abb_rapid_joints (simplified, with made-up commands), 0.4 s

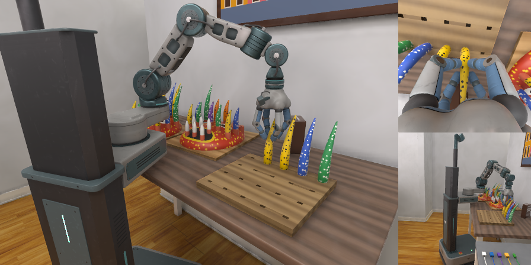R joints 7 79 33 88 0 60 -113, 252 -457 926, 0 0 -100, 89 45 0, 25, tips 0 -22 158, 22 0 158, 0 23 157, -23 0 157. Torso joints 588. Base. Camera -567 -506 1203, 88 34 -32, 35 -94 -3
MoveAbsJ [7.1,79.3,32.6,87.7,0.0,59.6,-113.1], v10, fine, tool0;
g_MoveTo 25.3;
Set_thumb [0.0,-21.7,157.6];
Set_index [22.1,0.0,157.7];
Set_middle [0.0,22.6,157.2];
Set_ring [-22.7,0.0,157.2];
Set_torso [588.3];
Set_base [0.0,0.0,0.0];

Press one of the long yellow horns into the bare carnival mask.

g_MoveTo 4.1;
Set_thumb [0.0,-13.5,155.5];
Set_index [11.9,0.0,154.5];
Set_middle [0.0,14.7,154.5];
Set_ring [-13.1,0.0,154.4];
